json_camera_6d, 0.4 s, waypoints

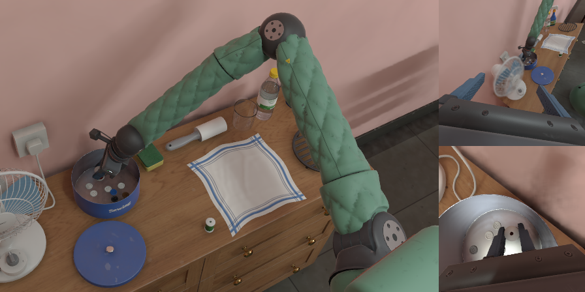R -365 76 1699, -58 45 68, 11 -78 61, 27. L -495 145 1010, 9 -29 95, 71 69 14, 110. Camera 1476, 12 -60 -79
{"right": {"position": [-0.365, 0.076, 1.699], "rotation": [-0.805, -0.429, -0.410, 0.106, -0.784, 0.611], "gripper": 0.027}, "left": {"position": [-0.495, 0.145, 1.010], "rotation": [0.698, -0.664, -0.270, 0.710, 0.690, 0.139], "gripper": 0.110}}

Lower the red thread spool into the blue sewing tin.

{"right": {"position": [-0.365, 0.077, 1.700], "rotation": [-0.806, -0.428, -0.410, 0.106, -0.784, 0.612], "gripper": 0.047}, "left": {"position": [-0.495, 0.145, 1.010], "rotation": [0.697, -0.664, -0.271, 0.711, 0.690, 0.138], "gripper": 0.110}}
